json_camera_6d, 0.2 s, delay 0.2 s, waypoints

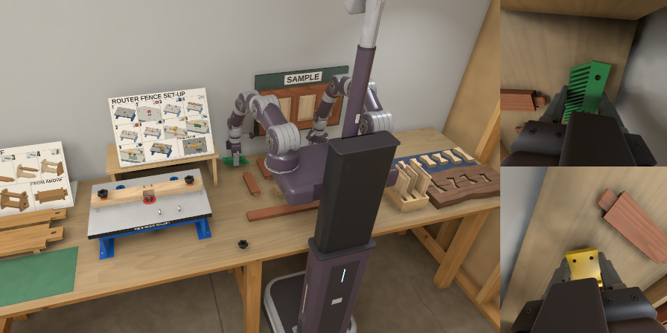R 355 -79 2001, -1 80 61, 85 33 -41, 53. L -77 -35 1938, -1 80 60, -15 -60 79, 57. Base. Camera 1173, 1 -80 -60
{"right": {"position": [0.355, -0.079, 2.001], "rotation": [0.528, -0.509, 0.680, 0.849, 0.329, -0.413], "gripper": 0.053}, "left": {"position": [-0.077, -0.035, 1.938], "rotation": [-0.988, 0.082, -0.128, -0.151, -0.599, 0.786], "gripper": 0.057}, "base": [0.000, 0.000, 0.000]}

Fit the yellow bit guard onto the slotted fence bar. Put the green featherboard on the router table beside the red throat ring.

{"right": {"position": [0.356, -0.120, 1.969], "rotation": [0.528, -0.502, 0.685, 0.849, 0.334, -0.409], "gripper": 0.043}, "left": {"position": [-0.077, -0.077, 1.906], "rotation": [-0.987, 0.082, -0.139, -0.160, -0.598, 0.785], "gripper": 0.047}, "base": [0.001, 0.000, 0.000]}
